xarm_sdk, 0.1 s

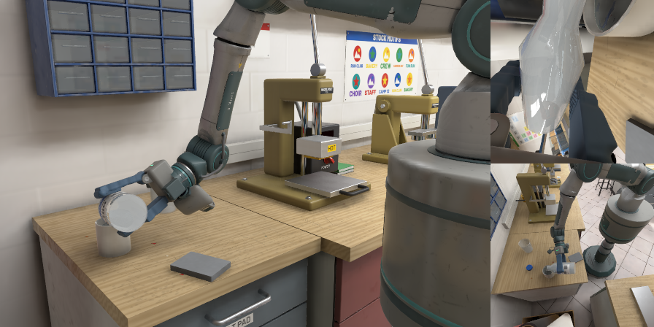R 533 374 89, -10 89 -45, -26 -46 -85, 72. Camera -180 662 380, 75 -63 -22, -65 -76 -1
arm.set_servo_cartesian([533.1, 374.4, 89.4, -117.9, 16.0, -1.9])
arm.set_gripper_position(682)

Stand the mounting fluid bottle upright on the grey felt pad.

arm.set_servo_cartesian([532.8, 375.2, 90.2, -117.9, 16.6, -1.9])
arm.set_gripper_position(595)
